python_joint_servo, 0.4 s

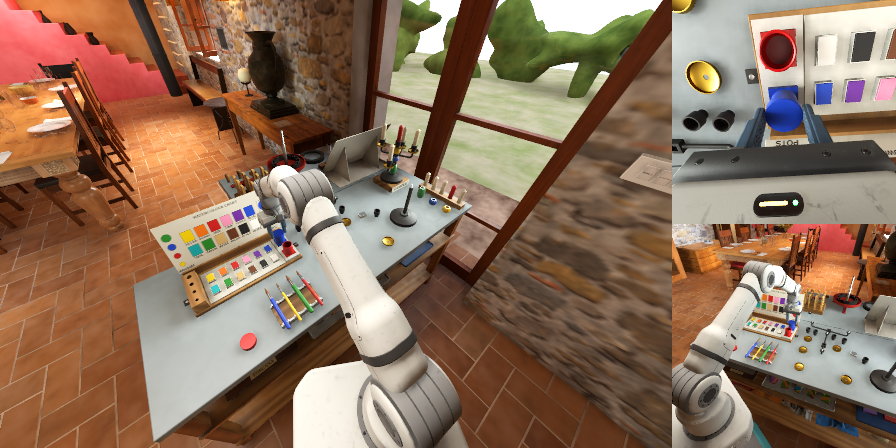R joints -24 56 66 -1 58 -5, 687 278 82, 1 -1 -100, -49 87 -1, 46. Torso joints 448. Base. Camera 6 138 745, 72 -11 -68, -15 -99 0
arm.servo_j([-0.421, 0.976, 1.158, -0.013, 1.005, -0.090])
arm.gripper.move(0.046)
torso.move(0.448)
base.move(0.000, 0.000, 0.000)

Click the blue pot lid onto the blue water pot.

arm.servo_j([-0.421, 0.988, 1.156, -0.013, 0.995, -0.089])
arm.gripper.move(0.060)
